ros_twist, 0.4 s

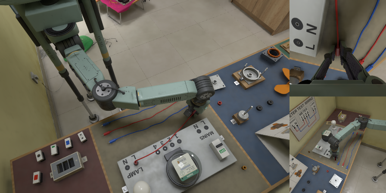R 669 469 21, -3 7 -100, -89 -45 -1, 13. Base. Camera 958 147 836, -49 13 -86, 33 94 -4

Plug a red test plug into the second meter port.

twist: {linear: {x: 0.015, y: -0.041, z: 0.066}, angular: {x: -0.30, y: -0.44, z: 0.25}}
gripper: {position: 0.000}
cmd_vel: {linear: {x: 0.000, y: 0.000}, angular: {z: 0.000}}
